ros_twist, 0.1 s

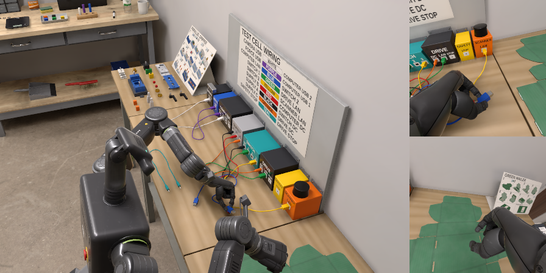R 419 -321 241, 13 22 -97, 86 -51 0, 11, tips 15 28 124, 15 66 126, 7 43 74, -10 40 66, -21 40 59. L 462 63 68, 3 -44 -90, -99 -15 4, 3, tips 22 -32 124, 16 -57 126, 7 -45 63, -10 -43 56, -22 -42 51. Base. Camera 6 -899 1183, 28 75 -59, 94 -35 0

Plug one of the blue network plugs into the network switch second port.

right_twist: {linear: {x: 0.000, y: 0.000, z: 0.000}, angular: {x: 0.00, y: 0.00, z: 0.00}}
right_gripper: {position: 0.012}
right_thumb: {thumb_x: 0.000, thumb_y: 0.000, thumb_z: 0.000}
right_index: {index_x: 0.000, index_y: 0.000, index_z: 0.000}
right_middle: {middle_x: 0.000, middle_y: 0.000, middle_z: 0.000}
right_ring: {ring_x: 0.000, ring_y: 0.000, ring_z: 0.000}
right_little: {little_x: 0.000, little_y: 0.000, little_z: 0.000}
left_twist: {linear: {x: 0.055, y: 0.101, z: 0.003}, angular: {x: 0.00, y: 0.03, z: 0.64}}
left_gripper: {position: 0.000}
left_thumb: {thumb_x: -0.016, thumb_y: 0.005, thumb_z: 0.002}
left_index: {index_x: 0.000, index_y: 0.000, index_z: 0.000}
left_middle: {middle_x: 0.000, middle_y: 0.000, middle_z: 0.000}
left_ring: {ring_x: 0.000, ring_y: 0.000, ring_z: 0.000}
left_little: {little_x: 0.000, little_y: 0.000, little_z: 0.000}
cmd_vel: {linear: {x: 0.000, y: 0.000}, angular: {z: 0.00}}
